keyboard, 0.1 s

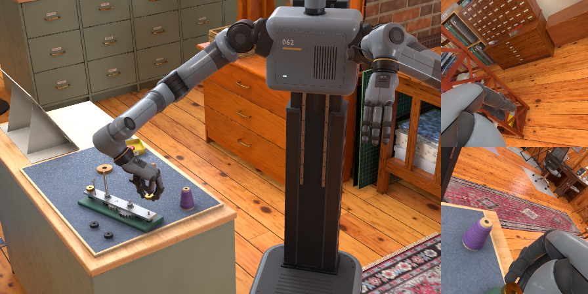R -250 989 1637, 0 100 0, 98 0 -19, 18, tips 17 28 123, 25 63 124, 6 63 125, -14 42 56. L 352 658 1373, 1 100 0, 28 0 96, 96, tips 17 13 122, 29 -106 123, 6 -107 125, -18 -107 121. Base. Camera 1094, -1 45 89, 100 3 0

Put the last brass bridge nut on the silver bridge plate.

R> a2 f4 s10 q2 x15
